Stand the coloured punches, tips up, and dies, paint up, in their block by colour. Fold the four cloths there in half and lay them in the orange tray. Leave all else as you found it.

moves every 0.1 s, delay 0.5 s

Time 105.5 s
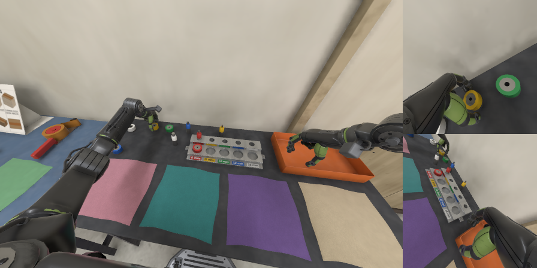C544 R586599317500600500459500591052t515513625i524580626m506581626r490540566l479539559e633553229 L426632401500600500500500400055t515488624i524418625m506417625r490460566l479461560e414591302 E509543

Lt500496500i500499500m501499500
Lt500501500i500501500m501500500
Lt501492499i499507499m500505499r500499499l500500499
Lt501483496i499512498m499511497r500500497l501500497
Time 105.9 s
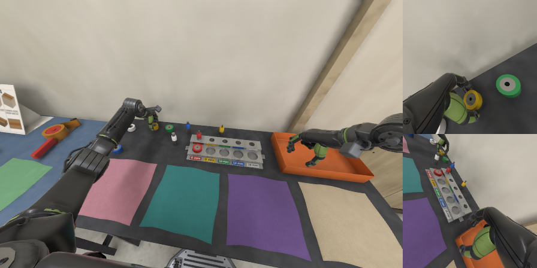C544 R586599317500600500459500591052t515513625i524580626m506581626r490540566l479539559e633553229 L426632401500600500500500400045t515483624i524423625m506423625r490460566l479461560e414591302 E509543

Lt502475493i498514497m499513496
Lt502476494r500500497
Lt502476494i498514498m500513497r500500497l501500497
hold
Lr500500497
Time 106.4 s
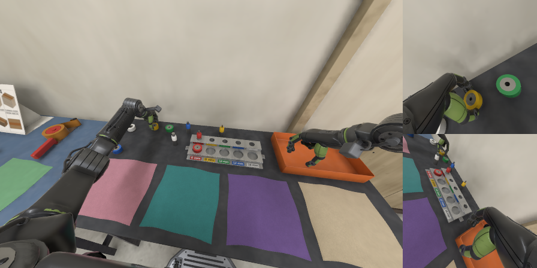C544 R586599317500600500459500591052t515513625i524580626m506581626r490540566l479539559e634553229 L426632401500600500500500400041t515480624i524425625m506424625r490460565l479461559e414591302 E509543

Lr500500497l500500498
L500493498
L499483498r499499497l500499498
L502471497501501500500e494489502
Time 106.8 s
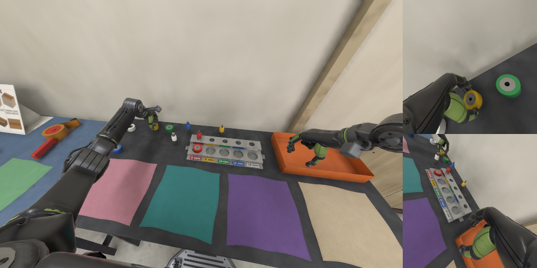C544 R586599317500600500459500591052t515513625i524580626m506581626r490540566l479539559e634553229 L426632401500600500500500400039t515479624i524425626m506425625r491460561l480461555e414591302 E509543

L507464491501503500500
L514464483500505500500t502475493r500499499l500499499
L520469475500508500500
L524473471500510500500
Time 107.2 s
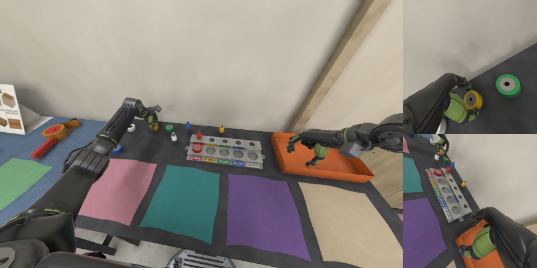C544 R586599317500600500459500591052t515513625i524580626m506581626r490540566l479539559e634553229 L426630400500600499500499400039t515479624i524426626m506425625r491460559l479461553e414591302 E509543

L525475469500510500500r500499499l500499499
L525475470500510500500
L525476469499510499500
L527478470499511499500r499499499
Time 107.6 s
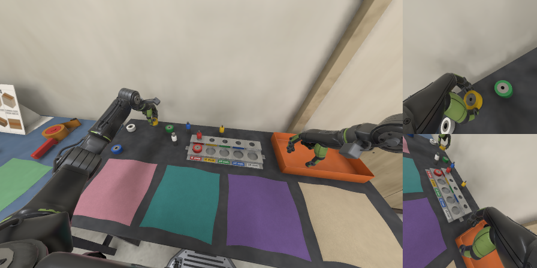C544 R586599317500600500459500591052t515513625i524580626m506581626r490540566l479539559e634553229 L432616394500600500493500400039t515479624i524426626m506425625r490459557l479459552e408588300 E509543

L530482473500512500500
L534489476500514500500
L538495478500515499500
L541498479499515499500
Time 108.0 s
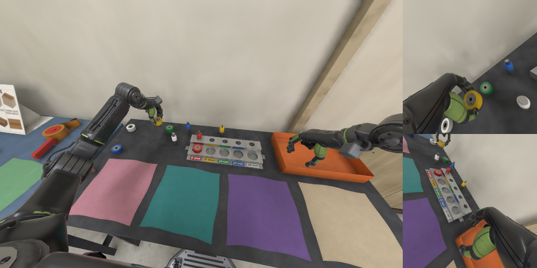C544 R586599317500600500459500591052t515513625i524580626m506581626r490540566l479539559e634553229 L443607382500600500478500402039t515479624i524426626m506425625r490458556l478458551e404589297 E509543

L540498479500515500500
L540498479500515500500
L540499479500515499500
L540498479500515499500
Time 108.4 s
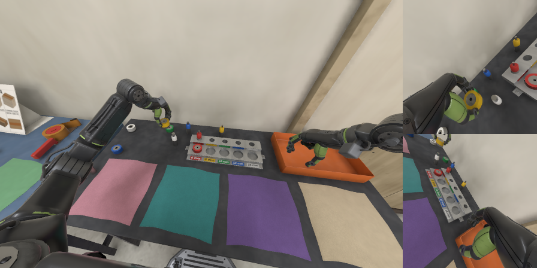C544 R586599317500600500459500591052t515513625i524580626m506581626r490540566l479539559e634553229 L458603371500600501459500409039t515479624i524426626m506425625r490458556l478458551e406590297 E509543

L539498480500515500500
L539502482500515500500
L538509486500514499500
L537516490500513499500
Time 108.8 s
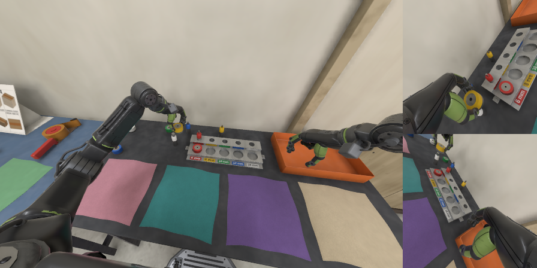C544 R586599317500600500459500591052t515513625i524580626m506581626r490540566l479539559e633553229 L475604363500600500440500420039t515479624i524426626m506425625r490458556l478458551e412592300 E509543

L537520493500512500500
L533524495500510500500
L527527496500508499500
L517527497500506499500
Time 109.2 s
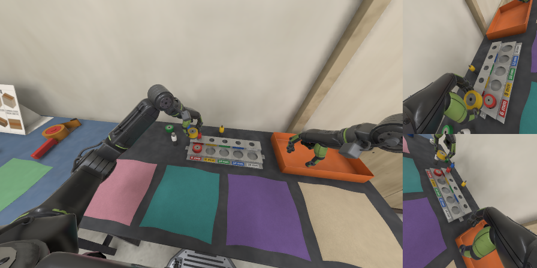C544 R586599317500600500459500591052t515513625i524580626m506581626r490540566l479539559e633553229 L493606356500600500424500435039t515479624i524426626m506425625r490458556l478458551e420594303 E509543

L506522498
L500514499
L498505500
hold
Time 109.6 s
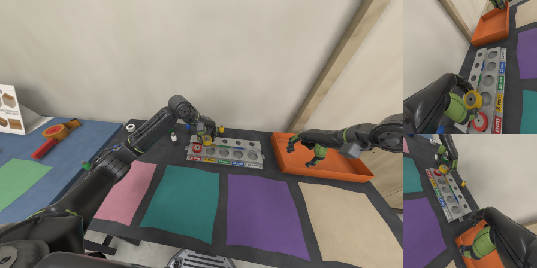C544 R586599317500600500459500591052t515513625i524580626m506581626r490540566l479539559e633553229 L507617354499600499415499448039t515479624i524426626m506425625r490458556l478458551e429598304 E509543

hold
hold
hold
hold
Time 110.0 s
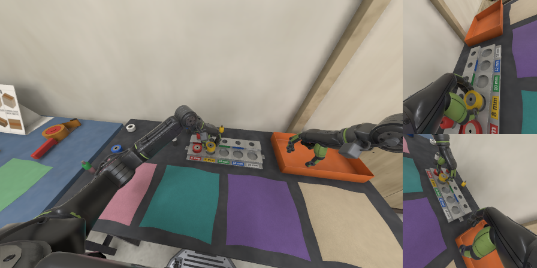C544 R586599317500600500459500591052t515513625i524580626m506581626r490540566l479539559e633553229 L509625354500600499413499450039t515479624i524426626m506425625r490458556l478458551e431601302 E509543

L498497499
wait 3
L500500499
L500503500
L500504499
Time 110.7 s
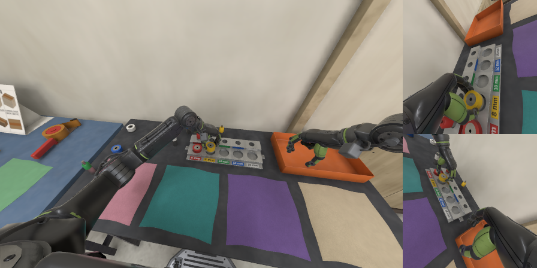C544 R586599317500600500459500591052t515513625i524580626m506581626r490540566l479539559e633553229 L509624354500600500413500450039t515479624i524426626m506425625r490458556l478458551e430601302 E509543

L499504499
L499504499
L499505499t501476494i498514497r500499500
L499505499
L499504499
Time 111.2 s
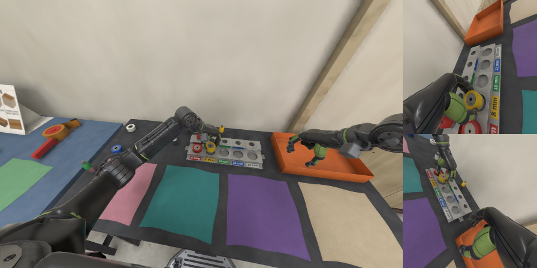C544 R586599317500600500459500591052t515513625i524580626m506581626r490540566l479539559e633553229 L509626354500600499413499450039t515479624i524426626m506425625r490458556l478458551e431602302 E509543

L499502499
L499499499
hold
hold
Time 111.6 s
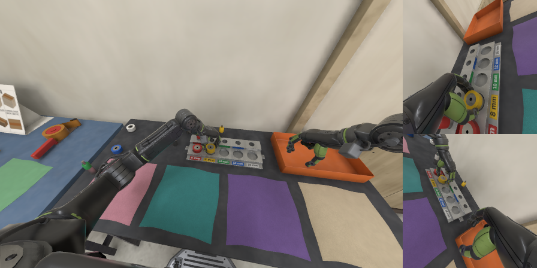C544 R586599317500600500459500591052t515513625i524580626m506581626r490540566l479539559e633553229 L509629354500600499413499450039t515479624i524426626m506425625r490457556l478458551e431603301 E509543

L499498499t501487498i499507499m500506499
Lt500499500i500500501m500501500
Lt500502500i500498500m500498500
Lt500504500i500496500m500496500
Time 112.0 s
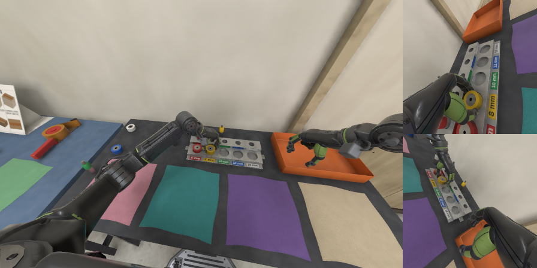C544 R586599317500600500459500591052t515513625i524580626m506581626r490540566l479539559e633553229 L509630354500600499413499450039t514480624i524426626m506425625r490457556l478458551e430604300 E509543

Lt500506500i500494499m500494500r500501502l500501501
Lt501505500i500496500r501503503l501503503
Lt501503500m500498500r500501505l501502505
Lt501500500r500501503
Lr499499505l500500503
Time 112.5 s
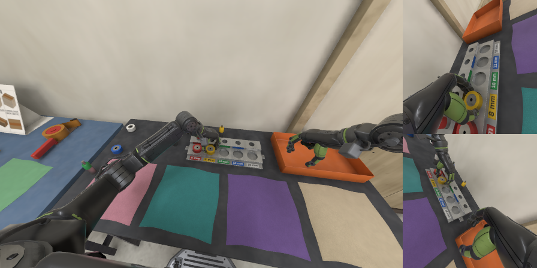C544 R586599317500600500459500591052t515513625i524580626m506581626r490540566l479539559e633553229 L509630354500600500413500450043t514482625i524424626m506424626r490457556l478458551e430604300 E509543

Lr500501505l500499503
Lm500499500r500501505l500500503
hold
hold
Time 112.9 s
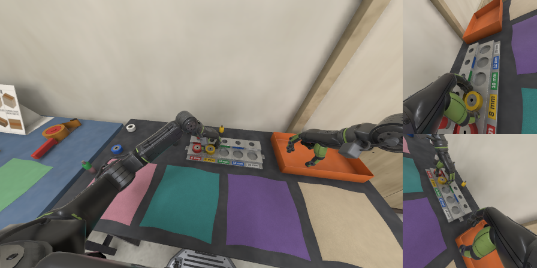C544 R586599317500600500459500591052t515513625i524580626m506581626r490540566l479539559e633553230 L509630354500600500413500450052t515487625i524419626m506420625r490459560l479461554e431604301 E509543

Ll501500501
L499498499i500501499
L499490499
L497479500
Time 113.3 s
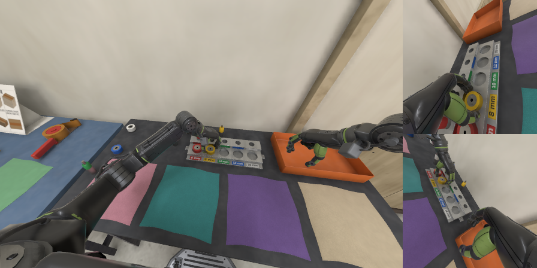C544 R586599317500600500459500591052t515513625i524580626m506581626r490540566l479539559e633553230 L509630354500600500413500450051t515486625i524419626m506421625r490460566l478461559e431604301 E509543

L492468500501498500500
L486462500500495500500
L478462501500492500500m500501500e486483507
L472466502500490500500
L468475508500488500500
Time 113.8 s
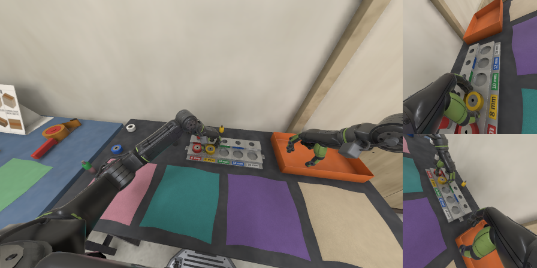C544 R586599317500600500459500591052t515513625i524580626m506581626r490540566l479539559e633553230 L509626354500600500413500450051t515486625i524421625m506420625r490460566l479461559e430602302 E509543

L468484512499487500500
L479493509499492500500
L493497503500497500500
hold
